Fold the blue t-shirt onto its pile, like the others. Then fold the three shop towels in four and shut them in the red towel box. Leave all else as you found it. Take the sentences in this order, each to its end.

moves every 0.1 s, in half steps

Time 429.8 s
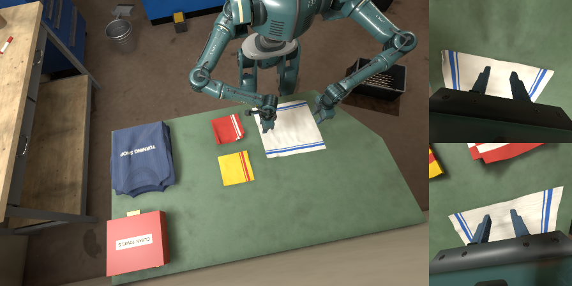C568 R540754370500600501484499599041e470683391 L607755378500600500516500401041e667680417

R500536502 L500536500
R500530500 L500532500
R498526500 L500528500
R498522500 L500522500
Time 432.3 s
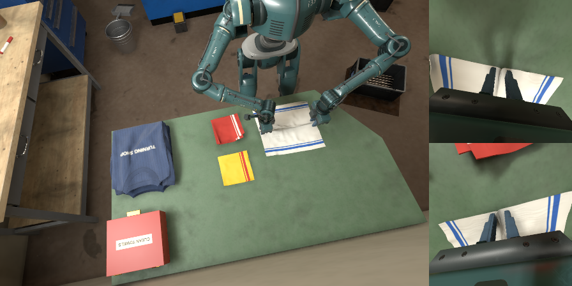C568 R540763370500600500484500599014e471688392 L607765378500600500516500401020e665685417

L500504502502500500490
hold
L502504500
R500504500500500502494 L502504500500500500495
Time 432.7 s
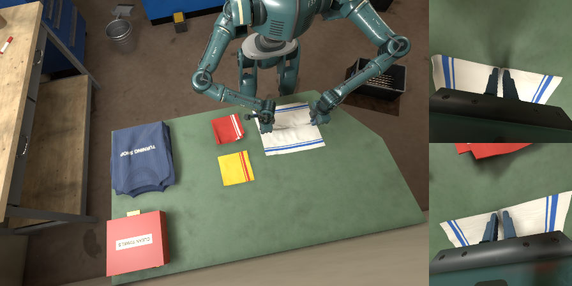C568 R541763370500600500484500599007e471688392 L606765378500600500516500401006e665685417

R500504500500500500494 L502504500500500500495
R498504500500500500500 L502504500500498500495
hold
L500504500500500500500
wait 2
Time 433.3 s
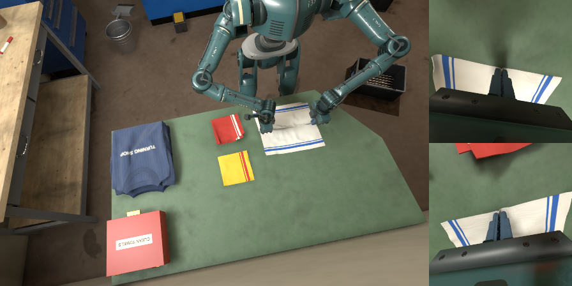C568 R541763370500600500484500599003e472688392 L606765378500600500516500401002e665685417

hold
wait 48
R500490500 L502490500
R500474500500502500500 L502472500500502500500
R500450498500504500500 L500448500500504500500
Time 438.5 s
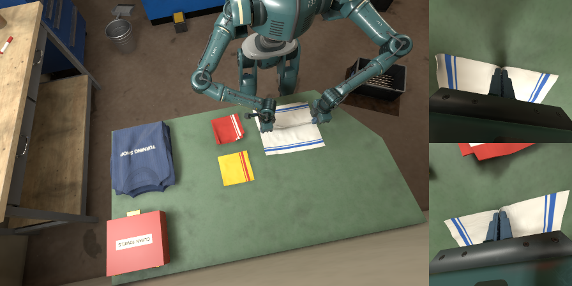C568 R541759370500600500484500599003e471687392 L607761378500600500515500401002e666683417

R500434500500504500500 L500432502500504500500
R500428500500504500500 L502428502
R500426498 L500426500502502500500
R502420494500498500500e498460492 L502420502502498500500e508456500
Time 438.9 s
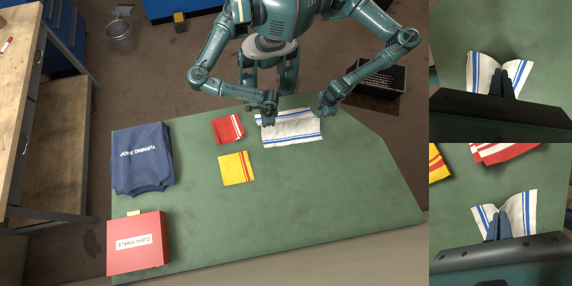C568 R540743370500600500486500599003e469680391 L607744378500600500513500401002e669676417

R504416490500494500500e504456490 L504416504500494500500
R508420484502492500500 L506422506500492500500
R510432480502490500500 L506434506500490498500
R511456476498484500500 L506456504500484498500
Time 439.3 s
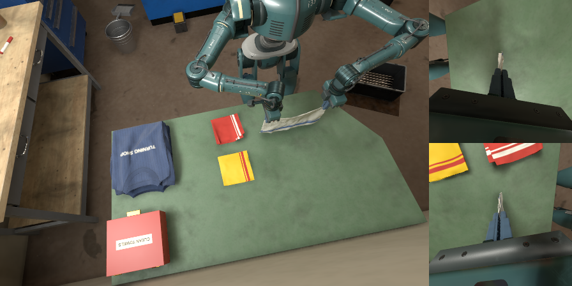C568 R542728367500600500481500598003e470672389 L608729379500600500519500402002e671668418

R513478474496478498500 L506476502498478498500
R519488468496474498500 L506488502496474498500
R525492461496470498500 L506492502494470496500
R531494457494468496500 L508494502494468496500
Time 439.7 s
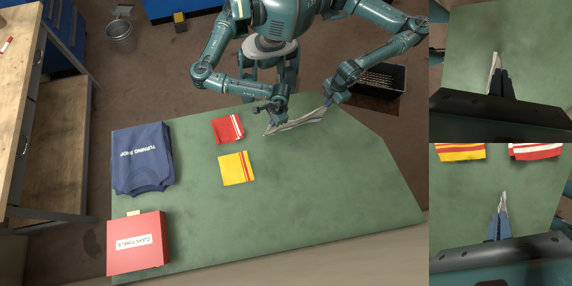C568 R546724360502600498462503592003e474671387 L609725379502600497538497408002e672666419

R537496451494470496500 L508496502496468498500
R543496447494470496500 L506496502496470498500
R549496441494468496500 L508496502494470496500
R553498437494468496500 L508496502494468496500e502490502
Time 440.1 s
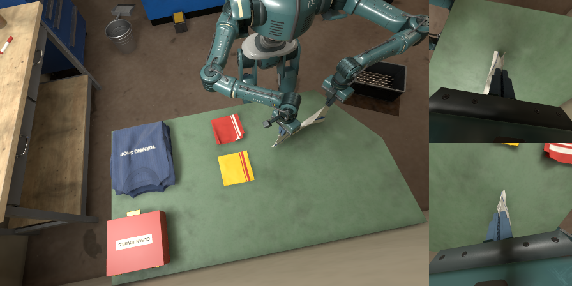C568 R555723348506600495441508580003e484671383 L611724380505600494558492419002e673665420

R559498433494468496500 L508498502494468496500
R562498427494468498500 L508500502496468496500
R562500427494470498500 L510500502496470496500
R553502441494476498500 L508500500496476498500
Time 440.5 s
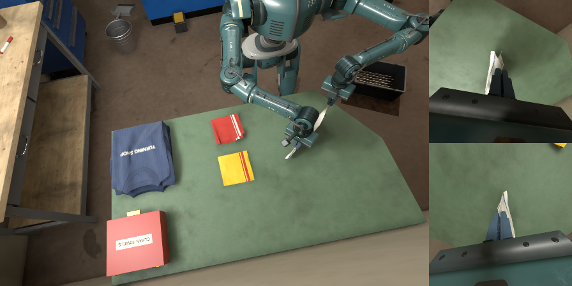C568 R570723330510599493422512562003e502671380 L613724380510599492577487438002e673664420

R537500459496484498500 L504500502496484498500
R520500478 L502500502498492500500
R506500492498498498500 L500500500
hold
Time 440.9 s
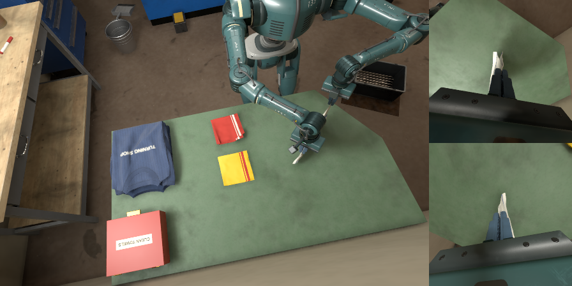C568 R574723326511599492419514558003e511670380 L613724380511599492580486442002e673664420

hold
hold
hold
hold
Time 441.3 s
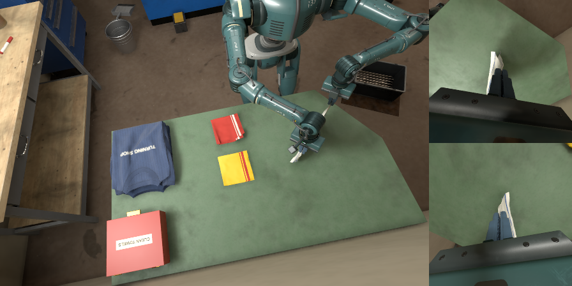C568 R574723326511599492419514558003e511671380 L613724380511599492580486442002e673664420

hold
R494508504 L494508504500500498500
R488518508498500498500e474500499 L488516508
R480528512e464512501 L480528514498500498500
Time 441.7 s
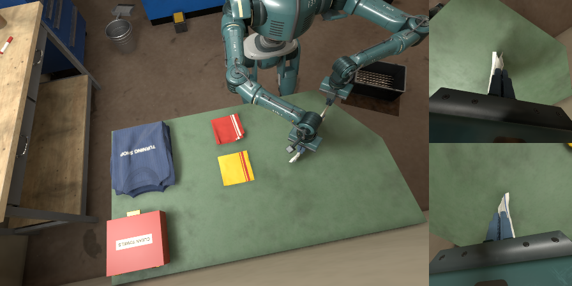C568 R573725327512599491419515557003e508671380 L612726381512599492580486442002e672665419

R472534517498500496500e452522503 L472536521496498496500
R468540521498500496500e446520505 L470540521
R468540523498500496500 L468540521498500496500
R468538523498500498500 L468538523
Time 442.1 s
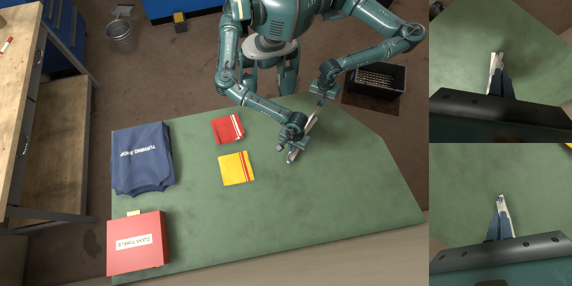C568 R566733332515598490420518557003e497675381 L605734386515598490580482443002e668669415

R468538523498500498500 L468538523498500498500
R468538523498500496500 L468536523496500498500
R466536523498500496500 L467536525498500496500
R465536525498500498500 L466536523498500496500e468518481
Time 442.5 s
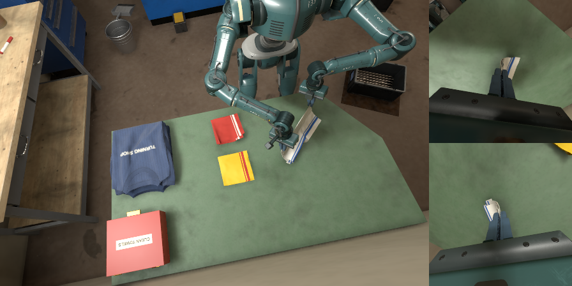C568 R558742337517598488421521557003e487680383 L597743392517598488579479443002e661675411

R466536523498500498500 L466536523e468518483
R466536523498500498500 L466536523498500498500
R465536525498500498500 L467536525498500498500
R465536525 L467534525498500498500
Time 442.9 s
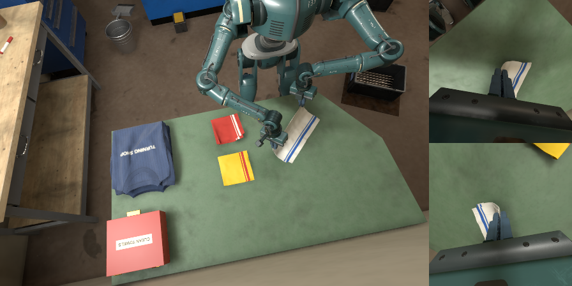C568 R551750343519597486421523557003e478683387 L590751397519597486579477443002e653680408

R467534525498500498500 L467534525498500498500
R467534525498500496500 L465534525498500498500
R463534525 L465532525498500498500
R461530525 L463530525
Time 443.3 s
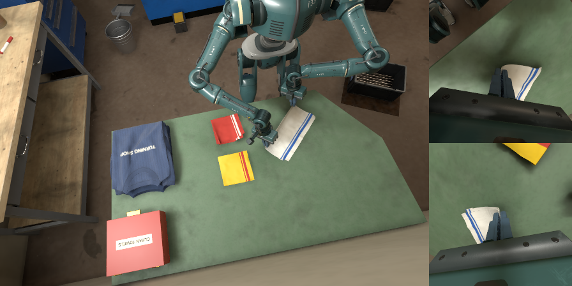C568 R543758348521597485422525557003e469686392 L582759403520597485578475443002e644686406

R463528525 L465528525
R470520521 L470522523
R478514514 L478514514
R490506508 L490506506
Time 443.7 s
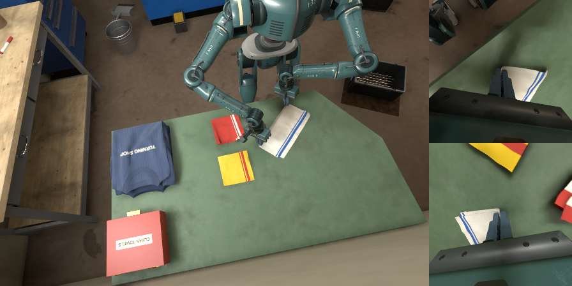C568 R537762352521597485422525557003e464687396 L576763407521597485578475443002e637691405

L498502502
R500500500
hold
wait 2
R500500500500500500504 L500500500500498500510
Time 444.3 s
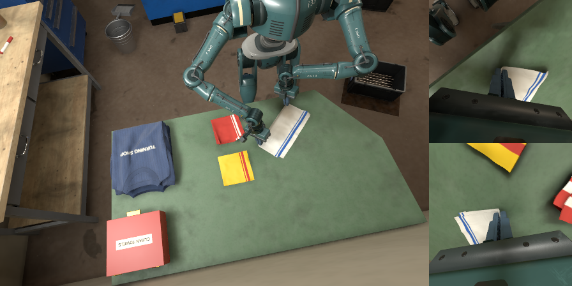C568 R537762353521597485422525557003e463687397 L576763407520597485578475443002e637692405

R500500500500500500512 L500500500500498500512
R498500502500500502500 L496500502502500502500
R494500504502500504512 L494500504502500502510
R492500506 L492498506502500502500
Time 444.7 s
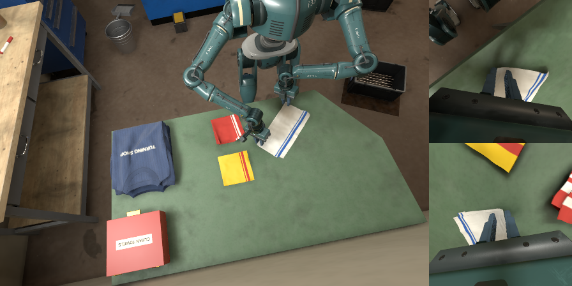C568 R536762353519597486421524557023e463687397 L575763407520597486579476444023e637692405

R492500506502500502511 L490498506502500504512
R490498508502500504500 L490498508502500504500
R486494508504500506506 L488494508504500504506
R482476510508500510500 L482476512508500510500
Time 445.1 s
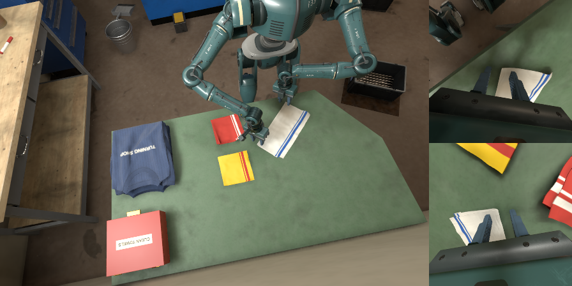C568 R535762355517598487421521557038e462686397 L574763409517598488580479443039e637693406

R478456512510500514500e498468492 L478458516510502516500e514480496
R482450516510510512500 L486452510508510514500e520474496
R490458520510520508500 L496458498508520512500
R497466524510528504500 L510466482506530508500
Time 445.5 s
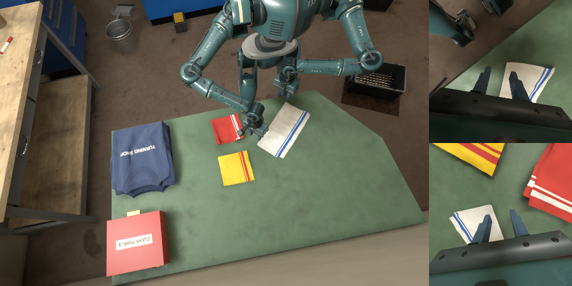C568 R530753358508599494422510562039e461681396 L570754411507600493578490438039e641688405

R501470524508534500503 L521472468502536506503
R505474526506536498500 L531474455502536506500
R507478526506536498500 L537476445502536506500
R509480526506536498500 L539480437502536506500
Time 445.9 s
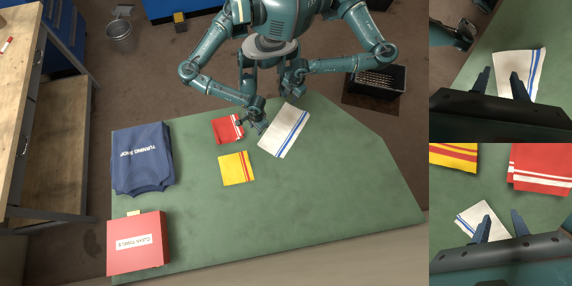C568 R531746364507600498444506582042e460679397 L576747401499600495557496418042e651681407

R511482528506536500500 L541484435502538504500
R513486526506536500500 L539486435500538504500
R513488524506536498500 L533488437500536506500
R514494522506538498500 L525492443502536506500
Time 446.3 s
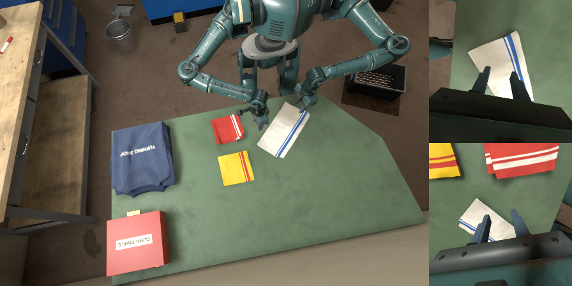C568 R533742370508600500468503595042e460679397 L585744387494600497532499405042e659677410

R514496520506538498500 L517496452502538506500
R518498518504536496500e502500498 L509498458500538504500
R520500516502536494500 L503498462500538504500
R524500515500536494500 L499500464502538506500
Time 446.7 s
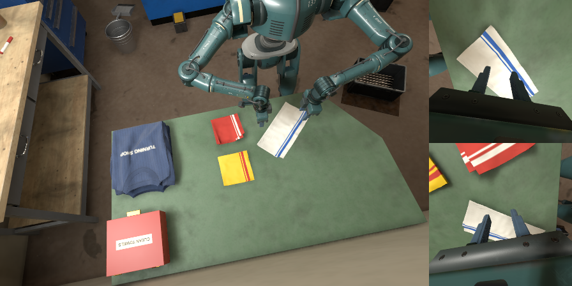C568 R537742374510599500497500600042e460680397 L587743377490599500503501400042e659676410

R528500515498536494500 L499502466502536506500e488496492
R532500513498536494500 L495500468500536504500
R532500513500538494500 L491498468500538504500
R536500513500538494500 L489500470500538504500
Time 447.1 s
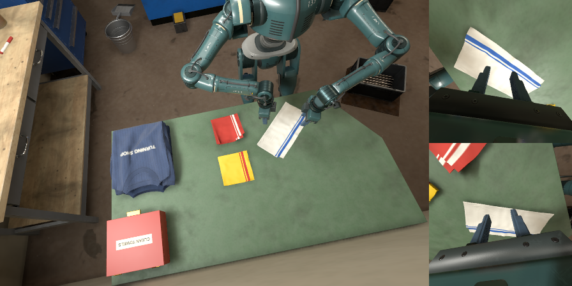C568 R544742377514599496525501597042e463682395 L586743370486599505475501403042e655676408

R538500513500536496500 L487502472500538506500
R542500513500536496500 L483500472500538506500
R542500511500536494500 L481500474500536504500
R534500509498528494500 L482500482500528504500
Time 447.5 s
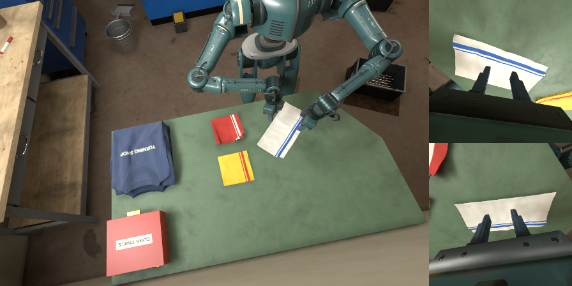C568 R552742379515599492547500588042e470686392 L583743364484598509452500412042e649677405

R522500506498520496500 L486500488500518502500
R512500502e510498494 L494498494500510500500
hold
hold
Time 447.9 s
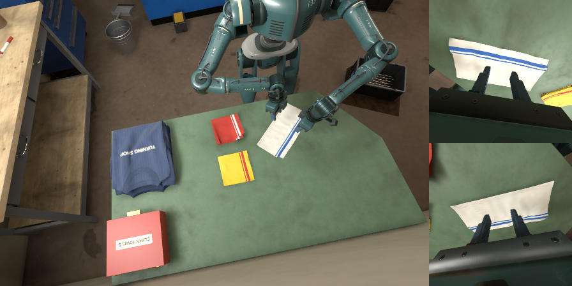C568 R556742380516598489558500581042e472686391 L581743362485598511441500419042e646678404

hold
hold
R490500498500494502500 L504500504500492500500
R478500496502486504500 L508500510500484498500
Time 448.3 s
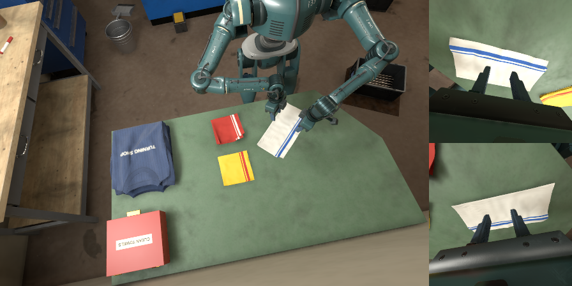C568 R554742380515598490555500583042e472686391 L582743363485598511445500417042e646678404

R464500495502476504500 L514502518500474496500
R454500491500468504500 L517500526498468496500e532488511
R454500489500464504500 L517500528498464496500
R456500487500464506497 L515500530500464496497
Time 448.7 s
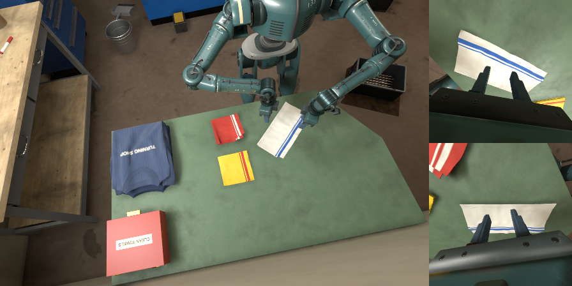C568 R545742378514599494533501594042e464683395 L585743368486599506467501406042e653676407

R458500485500464506500 L513502530500464496500
R462500485502464506497 L509502530500464494500
R470500485502464506500 L507500532500464494500
R474500485500464506500 L505500532498464496497
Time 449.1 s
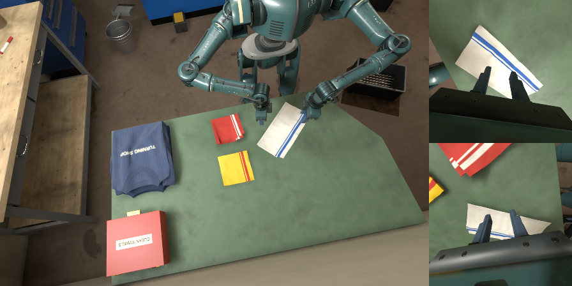C568 R537742375512599499506501600037e460681397 L587743375488599501494501400036e658676409

R482500486500464506500 L503500530498464496500
R488500486500464506500 L501500532500464496500
R496502484500464504500 L497502534502464496500
R502504480500464504497 L493504538502464496500
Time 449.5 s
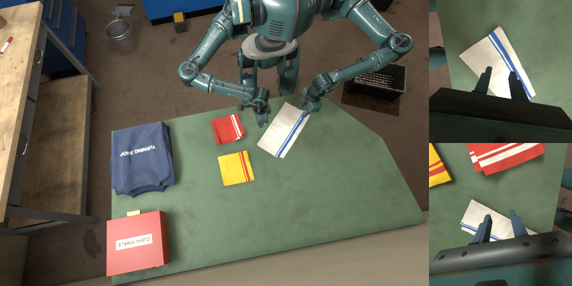C568 R535742372509600501482500598037e460680397 L587743381491600499518500402036e660676411

R503506474498464504500 L487508544502464496500
R503510466498464504500 L483510548502464496500e490502494
R505512462498462504500 L479512550502464496500
R505514458496464504500e528496481 L477514551502462496497
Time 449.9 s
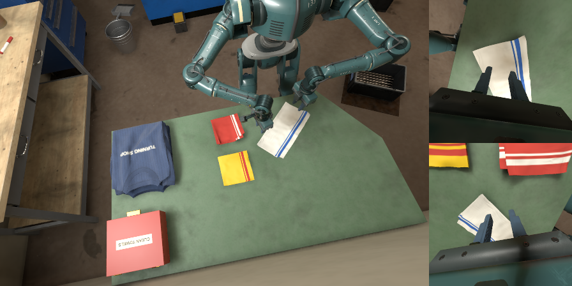C568 R536744365505600502455500589034e465680393 L583745392494600498544500410036e658677410

R507518458496464504500 L477520549502464496500
R507520460498464504500 L477520545502464498500
R505522464498464504500 L481520540504464498500
R503520470496464502497 L485522532502464496500
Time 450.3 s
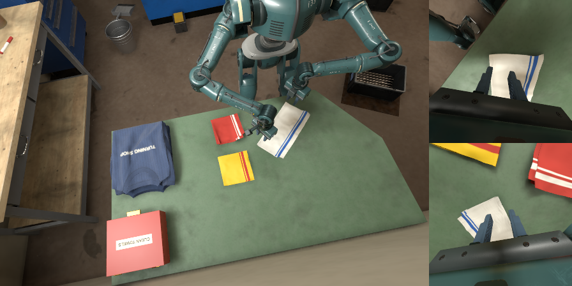C568 R538749355501600501430500571034e471680390 L578750403498600499570501428033e653682408

R502520480496466502500 L488522522502466496500
R502522488498472504500 L492522514502470498500
R502524494498482502500 L496524506502482500500
R500524498 L500524500
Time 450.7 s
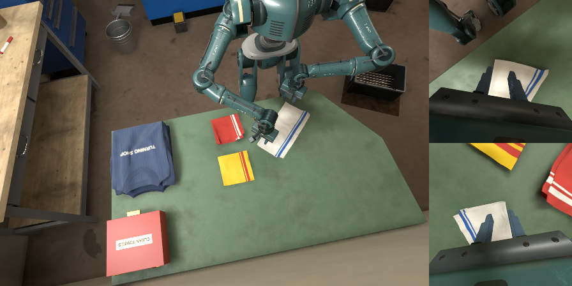C568 R538754353500600500418500558031e474682389 L577755405500600500581500442033e650687408

R498526500500500500500 L500526500
R500530502 L500530500
R500532502 L500532500
R500530500 L500532498
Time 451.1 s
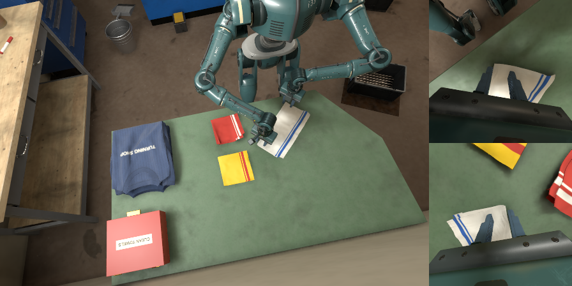C568 R538760353500600500419500558031e475685389 L576762405500600500581500442033e650691409

R500524500 L500526500
R500518500 L500518500
hold
L500504500500500500497
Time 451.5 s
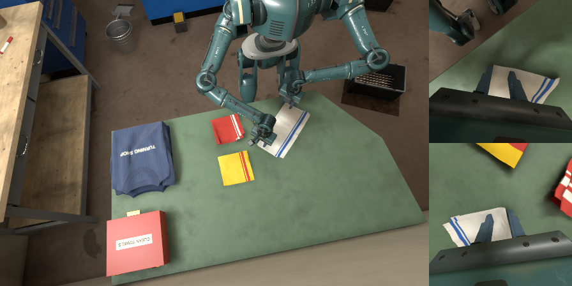C568 R538763353500600500419500558031e476687389 L576764405500600500581500442033e649693410

L500504500500500500508
hold
hold
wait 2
R500504500500500500496 L502504500500500500495
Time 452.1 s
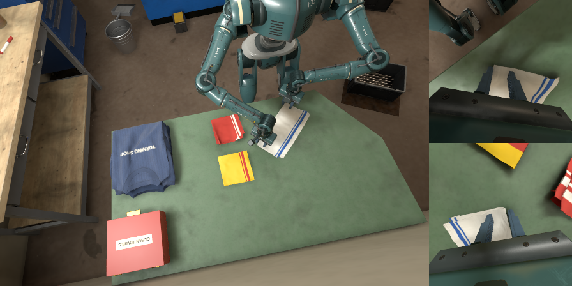C568 R538763353500600500419500558031e476687389 L576765405500600499581499442031e649693410

R502504498500500500491 L502504498500500500490
L502504498
R502504500502500502493 L504504498502500502496
R502504500
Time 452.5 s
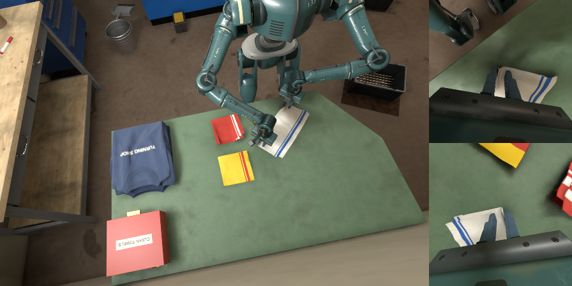C568 R538763352500600500419500558016e476687389 L577764405500600499581500442017e650692410

R502504498502500500496 L504504498500500500495
R502504498
R504504498500500500493 L504504498502500500494
R504504498500500500493 L506504498502500500494
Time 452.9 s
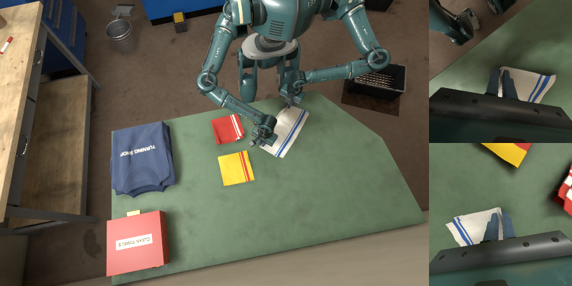C568 R539763352500600500419500558006e477687389 L577764404500600500581500441005e650692410

R504506498 L508504496
R504504498500500500495
hold
hold
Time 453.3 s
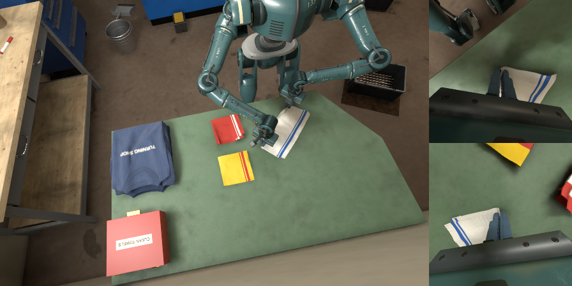C568 R540763352500600500418500558002e478687388 L578764404500600500581500441005e651692410

hold
hold
R502492498 L504492498
R504478496e502484494 L506478498e506480496
R508458494 L506458496
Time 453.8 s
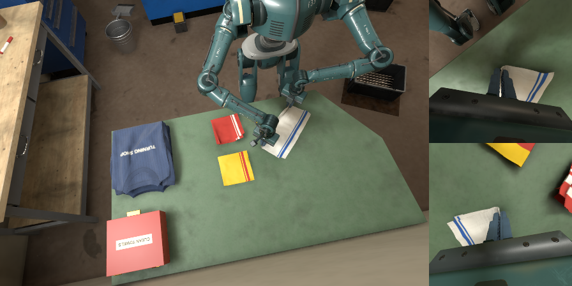C568 R540760351500600500418500558002e478686388 L579761404500600500581500441005e651690410

R510442496 L508442498
R508436496 L508436498
R506438498 L506436500
R504438498 L506436502
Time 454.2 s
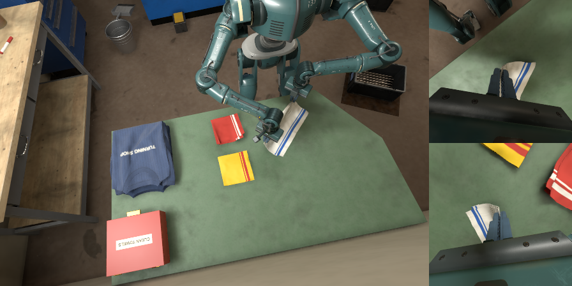C568 R542746350500600500418500558002e477680387 L580747403500600500581500441005e654683409

R504436500 L504436502
R504436502 L504436502
R504436502e498466496 L504438504
R504436502 L504438506
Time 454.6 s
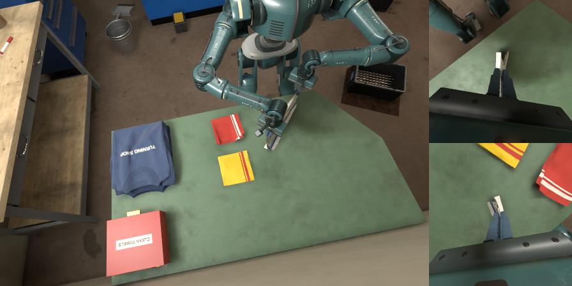C568 R543734351500600500418500558002e476674386 L581734404500600500581500442005e656676408

R502438504 L502440506e502462496
R500450504 L500452504
R498466502500502500500 L500466504
R500484502 L500484502500500498500
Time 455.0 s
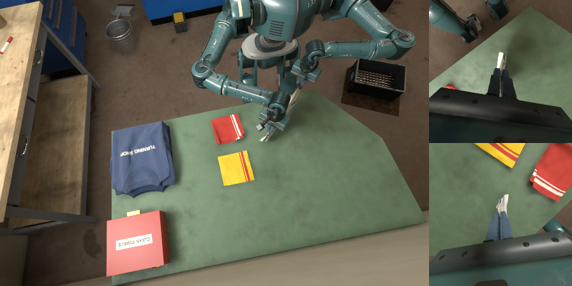C568 R543722352500600500419500558002e476669386 L581723405500600500581500442005e656670408

R500496500
hold
hold
hold
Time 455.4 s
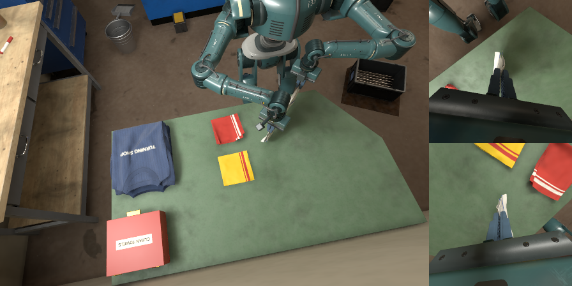C568 R543722352500600500419500558002e476669386 L581723405500600500581500442005e656669407

hold
hold
hold
hold
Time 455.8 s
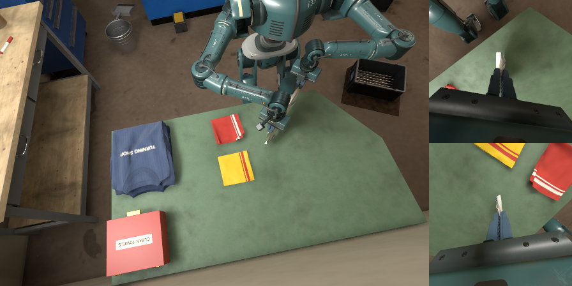C568 R543722351500600500419500558002e476669386 L581723405500600500581500442005e656669407

hold
hold
hold
hold
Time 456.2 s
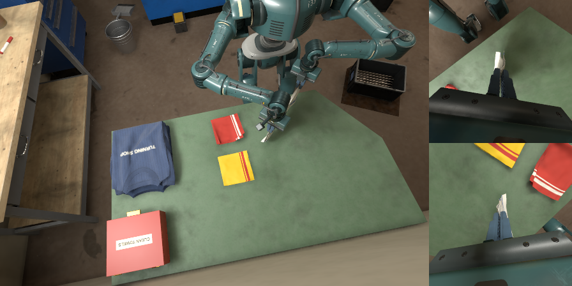C568 R543722352500600500419500558002e476669386 L581723405500600500581500442005e656669407

hold
hold
hold
hold
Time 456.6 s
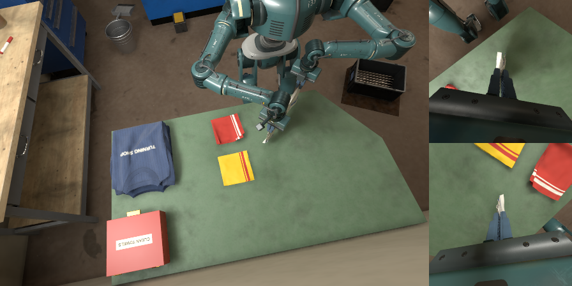C568 R543722352500600500419500558002e476669386 L581723405500600500581500442005e656669407

hold
hold
hold
hold
